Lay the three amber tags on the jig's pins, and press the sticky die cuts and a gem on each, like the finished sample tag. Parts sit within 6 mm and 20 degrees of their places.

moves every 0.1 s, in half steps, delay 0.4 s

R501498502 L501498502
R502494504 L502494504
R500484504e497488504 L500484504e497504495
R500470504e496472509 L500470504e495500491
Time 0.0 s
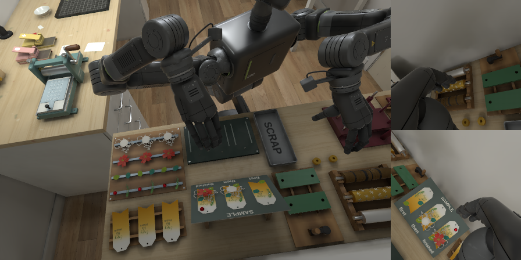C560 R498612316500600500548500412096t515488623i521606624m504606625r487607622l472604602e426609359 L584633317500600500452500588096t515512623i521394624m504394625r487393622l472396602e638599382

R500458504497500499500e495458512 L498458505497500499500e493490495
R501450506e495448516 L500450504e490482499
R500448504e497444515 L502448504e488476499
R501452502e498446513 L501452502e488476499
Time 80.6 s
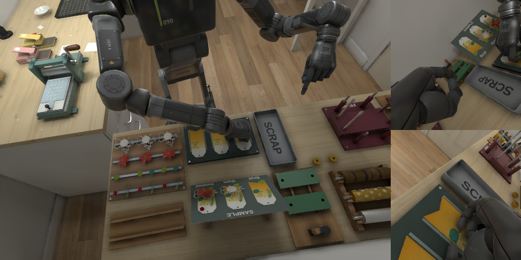C560 R527688346499600500596500528015t517525607i517568607m506543574r490540566l478539559e433611347 L590648376491596474529528592000t533422594i529390622m506460564r490462559l478462555e576653466

R496496500
R492492498499500503500
R484492495497500506500
R477494494496500509500
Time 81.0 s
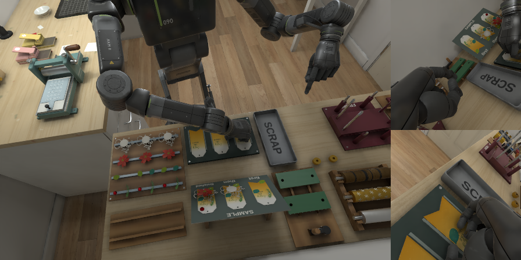C560 R527688346499600500596500528015t517525607i517568607m506543574r490540566l478539559e433611347 L592648376491596474529528592000t533422594i529390622m506460564r490462559l478462555e577652466

R477496494496500509500
R482496496498500508500
R490500499
R496504500
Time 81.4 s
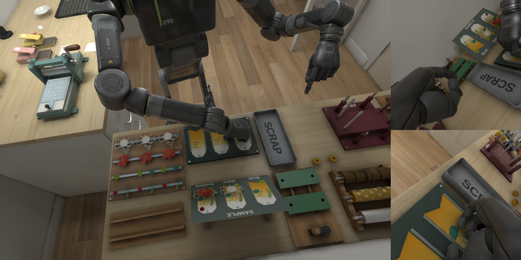C560 R525687345496600499596504528015t517525607i517568607m506543574r490540566l478539559e433610347 L592648376491596474529528592000t533422594i529390622m506460564r490462559l478462555e577652466

R498506501
R498506501
R498508501i500501501
R496510502
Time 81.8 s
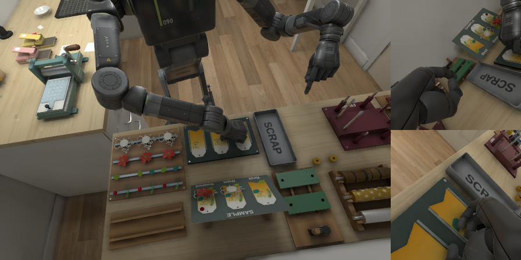C560 R522687344492600497596509528016t517525607i517568607m506543574r490540566l478539559e432608346 L592648376491596474529528592000t533422594i529390622m506460564r490462559l478462555e577652466

hold
Ri499503503
hold
hold
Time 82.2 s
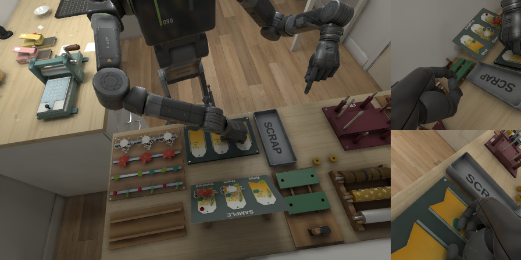C560 R522688344492600497596508528015t517525607i518567606m506543574r490540566l478539559e432609346 L592648376491596474529528592000t533422594i529390622m506460564r490462559l478462555e577652466

R494504501i499504504
R493496499t500502500i499501503
R487478498501504502500t500503499i500499501m500500499r500500499l501500500e492474493
R477460492500512500500i500497499m500500497r500500498l501500498
R452450478499526498500t500501500i500499499m500500501r500500501l501500500
R425456466501538497500l500500501
R409470458500548496500m500500502
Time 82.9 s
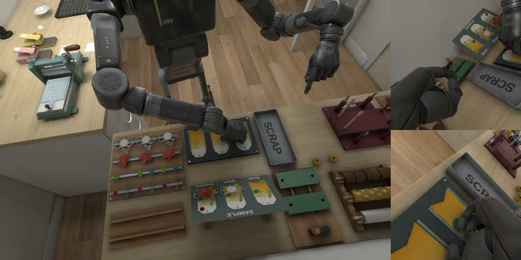C560 R522687344492600498596508528015t517526607i517568608m506543574r490540566l478539559e432608346 L592648376491596474529528592000t533422594i529390622m506460564r490462559l478462555e577652466

R404484456500554496500e411456500
R404494456501558493500
R404496456501560493500
R402498457500560496500
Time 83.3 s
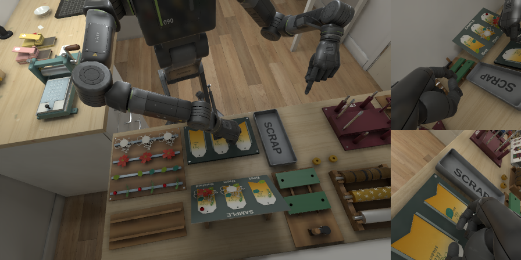C560 R513679340493600499599507511012t517528606i517567608m506543574r490540566l479539559e421599344 L592648376491596474529528592000t533422594i529390622m506460564r490462559l478462555e577652466

R401498456498562496500
R400500454497562495500
R402500453495560496500
R406500455496554497500e435512535
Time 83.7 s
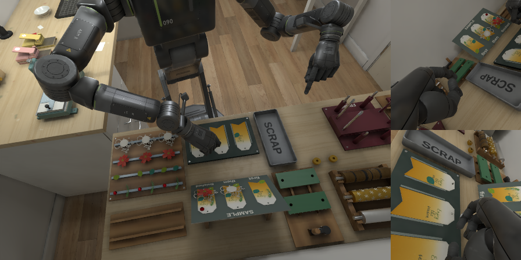C560 R493677330498600501595502470012t517528606i517567608m506543574r490540566l479539560e401593345 L592648376491596474529528592000t533422594i529390622m506460564r490462559l478462555e577652466

R409498458496550497500e449508532
R421502463497540499500e458504527
R434508470497530499500e468504522
R455518479497520499500
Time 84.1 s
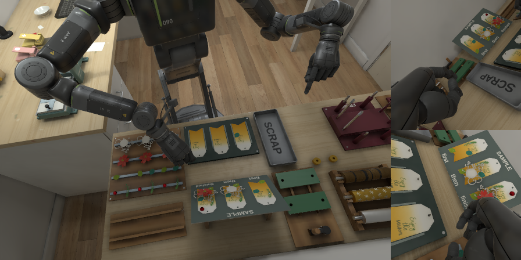C560 R472677320501600499573498432012t517528606i517567608m506543574r490540566l479539560e382600353 L591648376491596474529528592000t533422594i529390622m506460564r490462559l478462555e577652466

R474520489500512500500
R488514495
hold
hold
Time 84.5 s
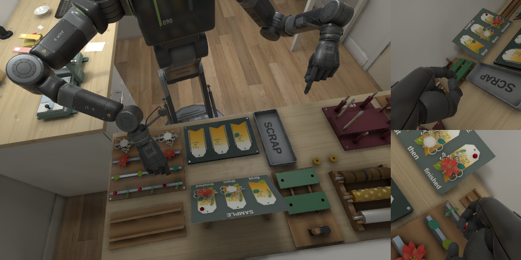C560 R455678312502600496549496413012t517528606i517567608m506543574r490540566l479539560e372601359 L591648376491596474529528592000t533422594i529390622m506460564r490462559l478462555e577652466

hold
R512514505
R520530507497502499500
R517530507
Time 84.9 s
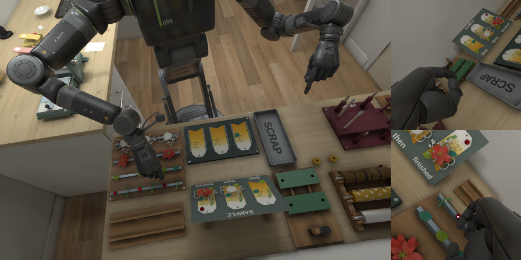C560 R452681311502600496544496410012t517528606i517567608m506543574r490540566l479539560e371602359 L591648376491596474529528592000t533422594i529390622m506460564r490462559l478462555e577652466

R505518502
R500510500
R498506501
hold
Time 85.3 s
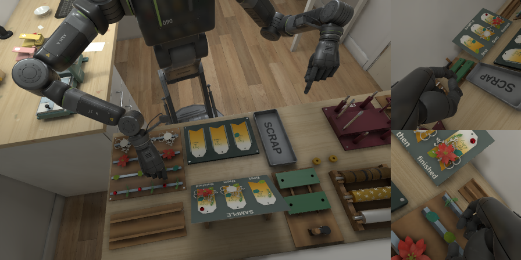C560 R454685312502600495544495410012t517528606i517567608m506543574r490540566l479539560e373605359 L591648376491596474529528592000t533422594i529390622m506460564r490462559l478462555e577652466

hold
R500500500t500503500i500497500
Rt501505500i501495500
hold
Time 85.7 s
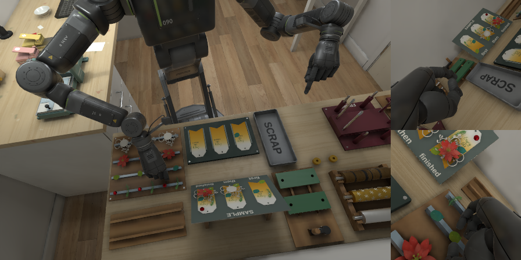C560 R455687311502600495544495410012t517528606i517567608m506543574r490540566l479539560e374607358 L591648376491596474529528592000t533422594i529390622m506460564r490462559l478462555e577652466

Rt500501500i500498500
Rt500500499i500499499m500500498r500500499l500500499
Rm500500497r500500497l500500497
Rt500501499i500498499m500500497
Rm500500497r500500497l501500497
